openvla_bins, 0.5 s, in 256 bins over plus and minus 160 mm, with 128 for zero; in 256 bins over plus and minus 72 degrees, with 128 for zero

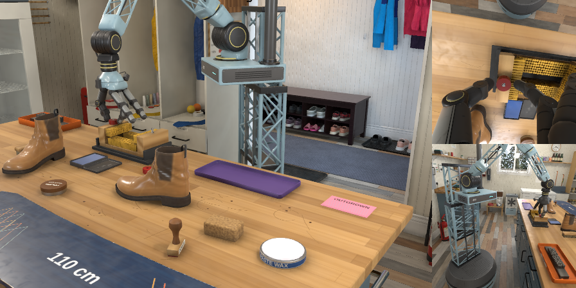R -387 -101 1672, 2 95 31, 84 15 -51, 40, tips 0 -33 176, 30 125 157, 0 31 178, -30 125 157. Base. Camera 530, -1 -95 -31

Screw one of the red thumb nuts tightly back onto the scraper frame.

128 128 128 128 128 128 48 128 134 128 128 128 128 128 124 128 128 128 128 128 128 128
